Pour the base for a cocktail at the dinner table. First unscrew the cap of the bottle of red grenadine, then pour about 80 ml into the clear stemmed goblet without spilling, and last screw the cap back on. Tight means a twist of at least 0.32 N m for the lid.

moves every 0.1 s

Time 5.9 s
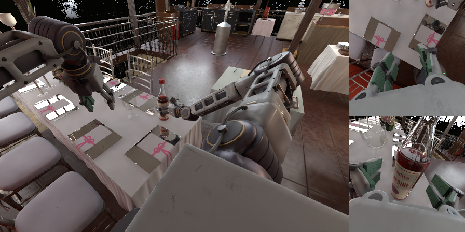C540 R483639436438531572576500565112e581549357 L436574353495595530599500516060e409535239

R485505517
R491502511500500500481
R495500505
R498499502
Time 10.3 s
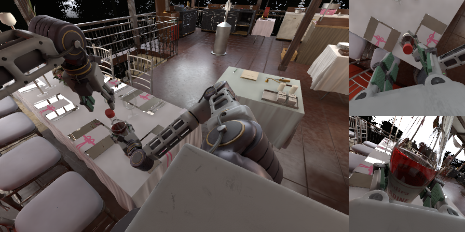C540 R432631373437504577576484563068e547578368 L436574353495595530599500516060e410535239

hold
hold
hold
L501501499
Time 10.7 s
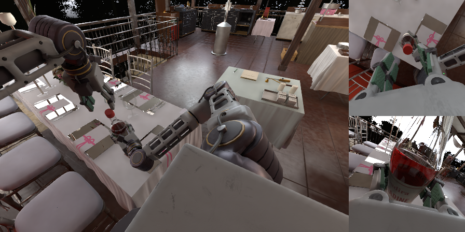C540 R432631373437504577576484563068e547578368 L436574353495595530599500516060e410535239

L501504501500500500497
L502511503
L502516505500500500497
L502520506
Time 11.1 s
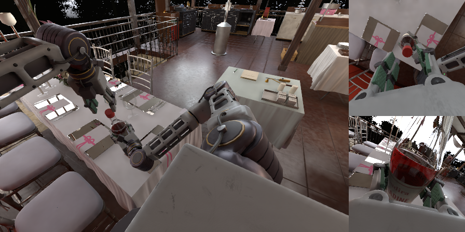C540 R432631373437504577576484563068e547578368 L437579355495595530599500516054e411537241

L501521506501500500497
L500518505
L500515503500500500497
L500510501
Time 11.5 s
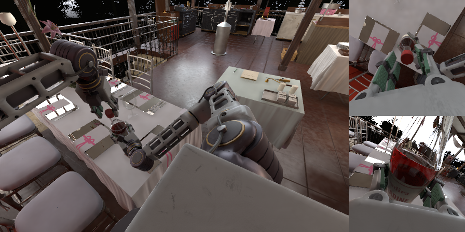C540 R432631373437504577576484563068e547578368 L437588358495595530599500516048e412541243

L501505500
hold
hold
L500498497501500500460
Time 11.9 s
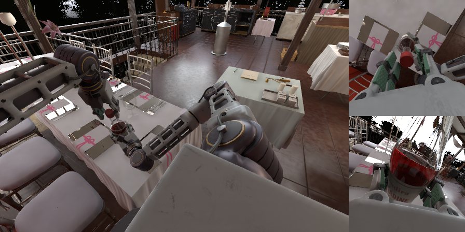C540 R432631373437504577576484563068e547578368 L437589359495595530599500516048e413542243

L500498497501500500460
L500498497500500500461
L501498498
L501498498500499500500
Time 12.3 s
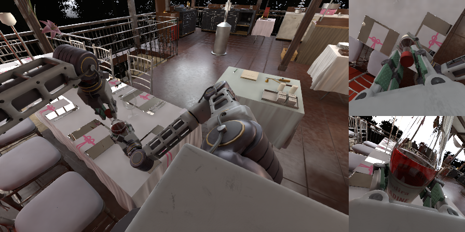C540 R432631373437505577576484563068e547578368 L437589359495595530599500516030e412542243

L501498498501491498500
L501498497501481494500
R501495498501502500500 L501497497502470490500
L501497498502462488500
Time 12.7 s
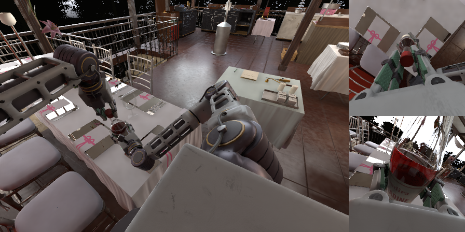C540 R432631373436505576575484564068e548578368 L437589358495595531592493538030e412542243

L500497498502459487500
L500497498502458487500
L501498497502459487500
L501497497502460487500
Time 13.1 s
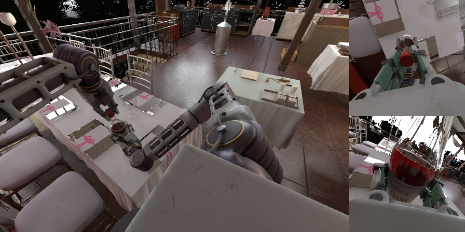C540 R432631373437504578577485562068e547578368 L437589358495595530553477582030e412542243

L501497497502460487500
L501497498502460487500
L501497498503460487500
L501497498503460487500
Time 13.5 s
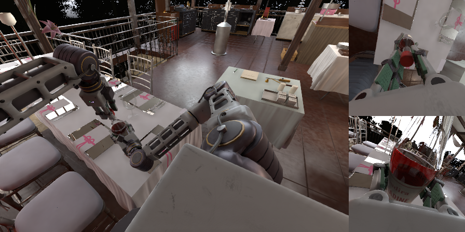C540 R432631373437504578576485563068e547578368 L437589358495595530494470595030e412542243

L501496498502460487500
L501496498502460487500
L501496498503460487500e502507503
L501497497503460487500e501506502
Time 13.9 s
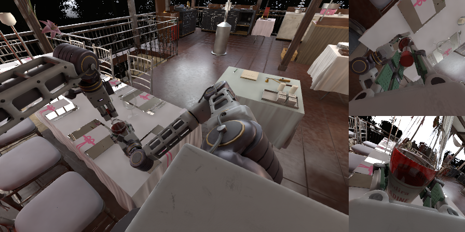C540 R432631373437505578576485563068e547578368 L437589358495595530438474574030e412543243

L501497498503460487500
L501496498503460487500
L501496498503460487500
L501497498503460487500
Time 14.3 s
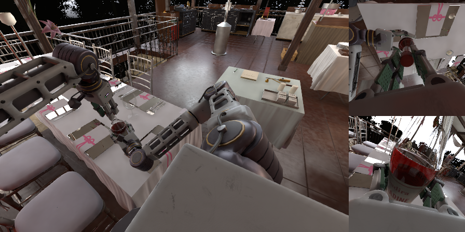C540 R432631373437505578576485563068e547578368 L437589358495595530404487526030e412544243

L501497498503460487500
L501496498503460487500
L501496498503460488500
L501496498503460488500
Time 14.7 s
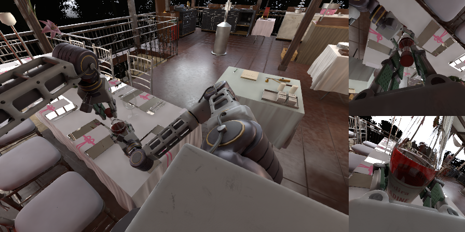C540 R432631373437505578576485563068e547578368 L437589358495595530405505469029e412544243

L500496498503459487500
L500497497503459487500
L500497497503460488500
L501497498503460488500e502507502
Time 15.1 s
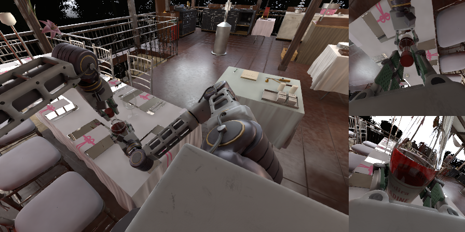C540 R432631373437505578576485563068e547578368 L437589358495595530440521423029e412545243

L501496498502460488500
L501497498502460488500
L500497498503460488500
L500496497503459487500
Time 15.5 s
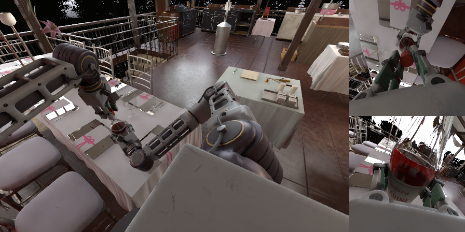C540 R432631373437505578576485563068e547578368 L437589358495595530496530405029e412547244

L500496497502460487500
L500496498502464489500
L501498498502469491500
L502498498501480494500
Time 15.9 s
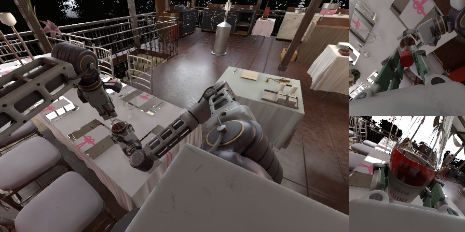C540 R432631373437505578577484562068e547578368 L437588358495595531549529418029e412547244

hold
hold
L500494496
L501489494
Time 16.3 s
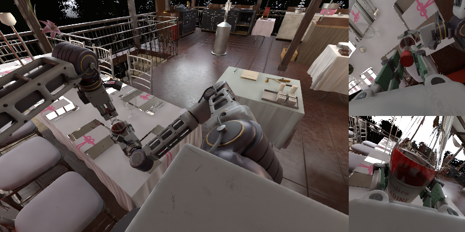C540 R432631373437505578577484562068e547578368 L437588358495595530555528422029e412547244

L501481492
R501495499 L502476491
R503495501 L502478491
R506494504 L502484493
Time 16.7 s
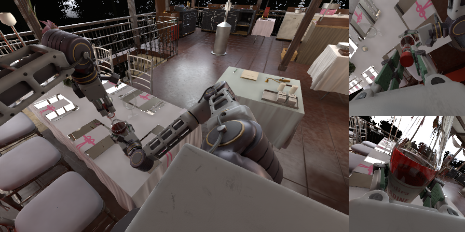C540 R432631373437504578577484562068e547578368 L437580355495595530555528422029e411544242

R511492510 L501491496
R516490517
R522488524501500499500
R528486529502501496500
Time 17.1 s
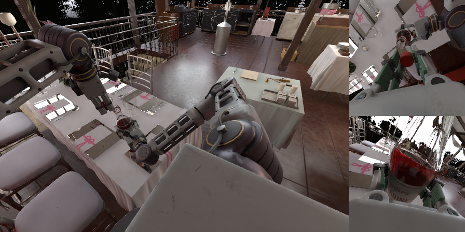C540 R438629381437505578576484563068e555573368 L437578355495595530555528422029e411543242

R532484534504502492500 L501498497
R534484538506504488500
R531486541507505486500
R526489541508505484500
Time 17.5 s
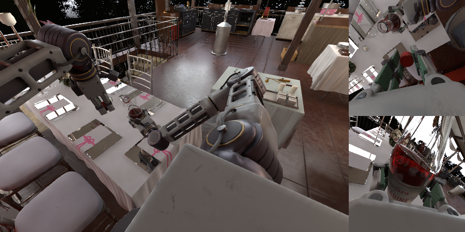C540 R451625397442509581575467557068e567562365 L437578355495595530555528422029e410543242

R521491540508506484500
R518493539508506484500
R514493538507505484500
R511494538507505483500
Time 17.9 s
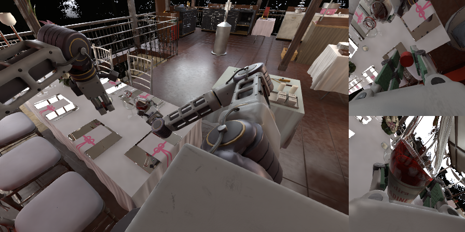C541 R458624414451512586569444547068e570559363 L437578355495595530555528422029e410543242

R509495538507505483500
R507495538508505484500
R506497538508506484500
R505497539507506484500
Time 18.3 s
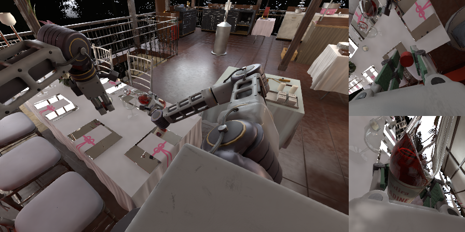C541 R461625432462513591556425534068e567560365 L437578355495595530555528422029e410543242

R504498540507505483500
R503498542507505483500
R503498542507505484500e477511508
R503498541506505486500
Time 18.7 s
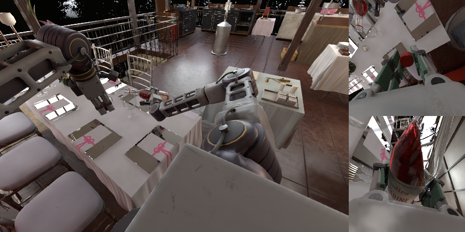C541 R462626450472511595539410522068e560565367 L437578355495595530555528422029e410543241

R503497537506504488500
R503497531504503490500
R502496525503502493500
R502495519503502495500
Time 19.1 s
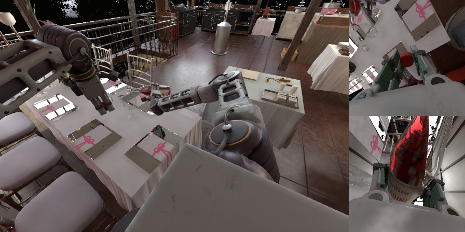C541 R462627465477509597527405515068e553568368 L437578354495595530555528422029e410543241

R501495511502501496500
R501495506
hold
hold
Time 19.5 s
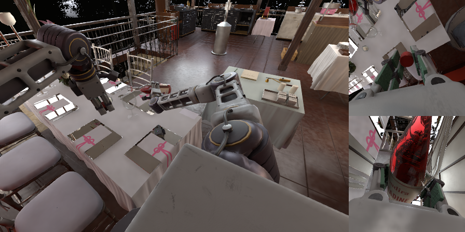C541 R463628469479508597524404514068e551569369 L437578354495595530555528422029e410543241

R500494497
hold
R500494498501500499500
hold
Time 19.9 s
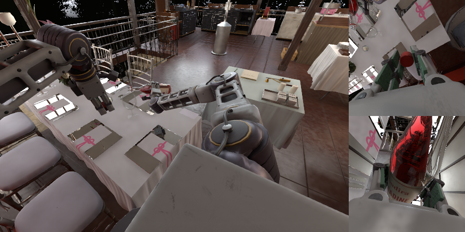C541 R462628469478508597524404513068e551569369 L437578354495595530555528422029e410543241

hold
L501497496
hold
hold
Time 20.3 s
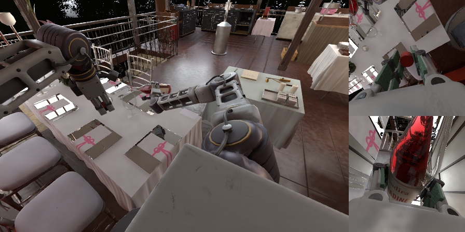C541 R462628469478508597524404513068e551569369 L437578354495595530555528422029e410543241

hold
R502492499502500495500
R503490499504500492500
R503487499505500491500
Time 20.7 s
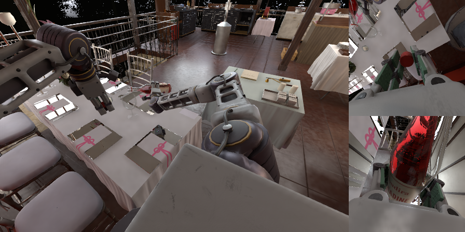C541 R463627469479507598518402511068e551569369 L437578354495595530555528422029e410543241

R502486498505500492500
R502485498504500493500
R501486498503500494500
R501488499503500496500
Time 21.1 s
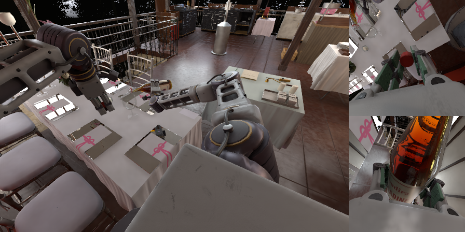C541 R463623469479504598509401506068e552568369 L437578354495595530555528422029e410543241

R500489499503500497500
hold
R500493497
R501494497500500499500
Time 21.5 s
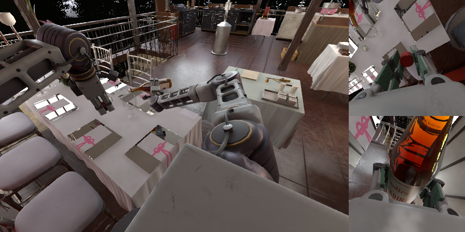C541 R463622469479502598507400503068e552568369 L437578354495595530555528422029e410543241

hold
hold
hold
hold
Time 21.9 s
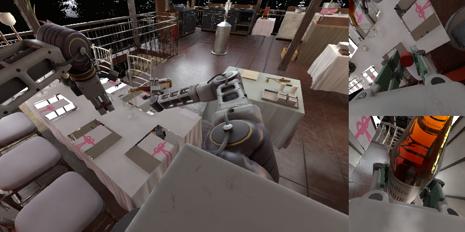C541 R463622469480502598506400504068e552568369 L437578354495595530555528422029e410543241

R500494497
hold
hold
hold
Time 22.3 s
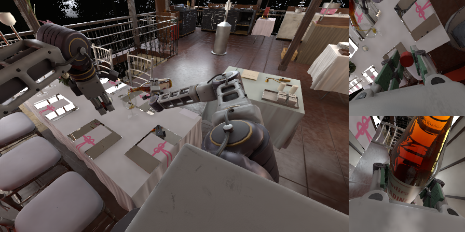C541 R463621469480502598506400504068e552568369 L437578354495595530555528422029e410543241

R501494498
hold
hold
R500494498
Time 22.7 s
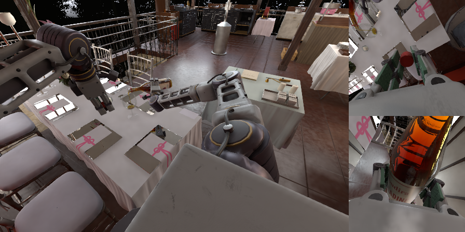C541 R463621469480502598506400504068e552568369 L437578354495595530555528422029e410543241

hold
hold
R501494497501500499500
R501493497
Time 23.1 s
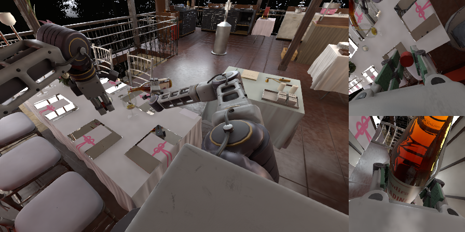C541 R463621469479502598506400503068e552568369 L437578354495595530555528422029e410543241

hold
hold
hold
hold
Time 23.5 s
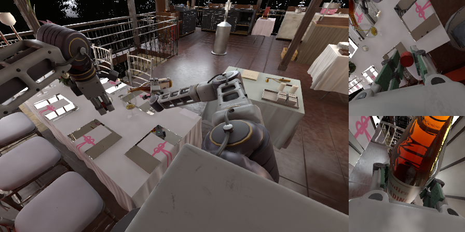C541 R463621469480502598506400503068e553568369 L437578354495595530555528422029e410543241

R500495498
hold
R500494498
hold
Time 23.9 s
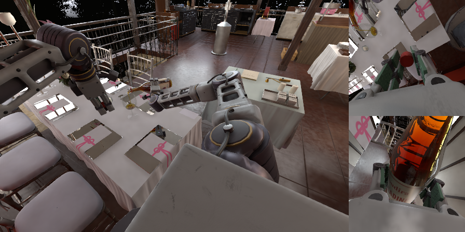C541 R463621469480502598506400503068e552568369 L437578354495595530555528422029e410543241

R501493498501500499500
hold
R501493498
R500494498500500499500
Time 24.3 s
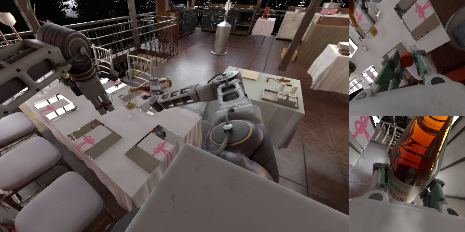C541 R463621469479502598505400503068e553568369 L437578354495595530555528422029e410543241

hold
hold
hold
hold
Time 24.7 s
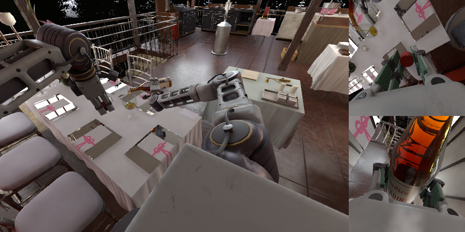C541 R463621469480502598505400503068e553568369 L437578354495595530555528422029e410543241

R501493497501500499500
R501492497
R501493498501500499500
hold
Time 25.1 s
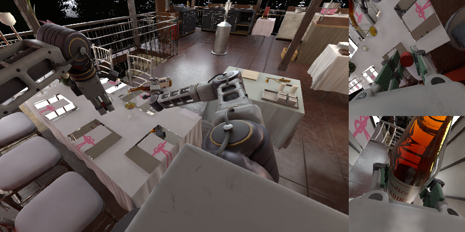C541 R463620469480501598504400502068e553567369 L437578354495595530555528422029e410543241

hold
hold
hold
hold
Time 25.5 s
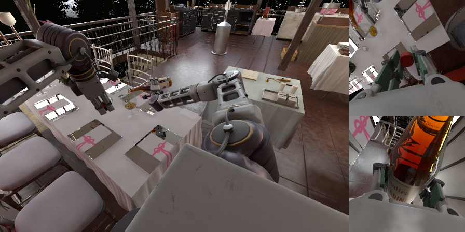C541 R463620469479501598504400502068e553568369 L437578354495595530555528422029e410543241

hold
R501494498501500499500
hold
hold
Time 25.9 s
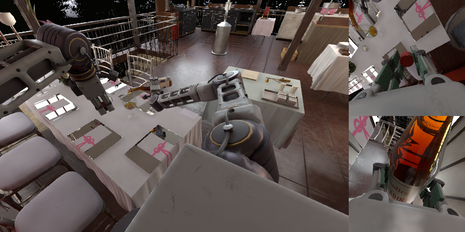C541 R463620469479501598503400502068e553568369 L437578354495595530555528422029e410543241

hold
hold
R500493498
hold
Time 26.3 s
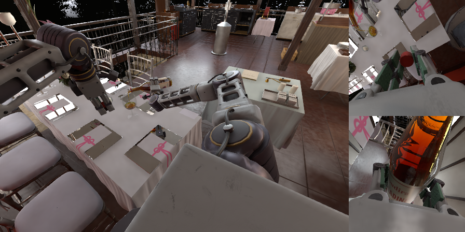C541 R463620469479501598503400502068e553568369 L437578354495595530555528422029e410543241

hold
hold
R501494497501500499500
hold
